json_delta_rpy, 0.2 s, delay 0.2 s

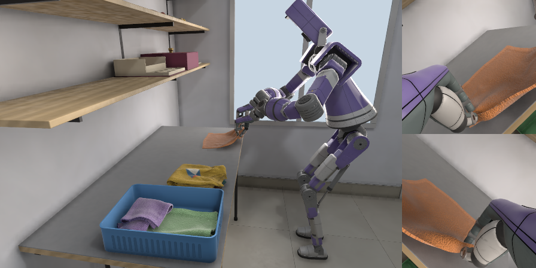R 512 -66 87, 21 5 -98, 95 22 21, 0, tips 15 38 123, 16 56 124, 7 45 63, -10 43 55. L 499 167 88, 20 -4 -98, -96 21 -21, 0, tips 16 -39 123, 16 -54 124, 7 -45 62, -10 -44 55. Base. Camera 401 1584 569, 21 -92 -32, -98 -21 -3

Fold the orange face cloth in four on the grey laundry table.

{"right": {"position": {"x": -13.6, "y": -0.3, "z": 1.8}, "rotation": {"roll": -0.5, "pitch": 0.6, "yaw": 0.0}}, "left": {"position": {"x": -14.0, "y": -0.3, "z": 2.3}, "rotation": {"roll": -0.1, "pitch": 0.9, "yaw": 0.0}}}
